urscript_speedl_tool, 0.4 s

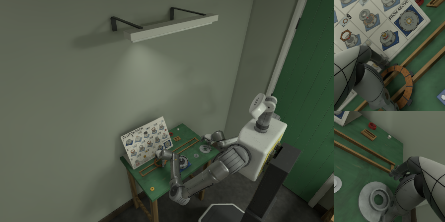R 336 1323 1229, -1 100 1, -47 -1 88, 104, tips 9 -10 133, 24 112 135, 6 112 135, -11 113 131. L -64 1350 1080, -6 100 0, 45 3 -89, 104, tips 9 10 133, 25 -111 135, 7 -113 136, -11 -43 71. Camera 1377, -1 61 80, 100 1 0

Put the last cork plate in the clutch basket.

speedl(in_tool([-0.001, 0.000, 0.000, 0.00, 0.00, 0.00]), a=5) # right
rq_move(0) # right
set_thumb([0.000, 0.000, 0.000]) # right
set_index([0.000, 0.000, 0.000]) # right
set_middle([0.000, 0.000, 0.000]) # right
set_ring([0.000, 0.000, 0.000]) # right
speedl(in_tool([0.000, 0.000, 0.020, 0.00, 0.00, 0.00]), a=5) # left
rq_move(0) # left
set_thumb([0.000, 0.000, 0.000]) # left
set_index([0.000, 0.000, 0.000]) # left
set_middle([0.000, 0.000, 0.000]) # left
set_ring([0.000, 0.000, 0.000]) # left
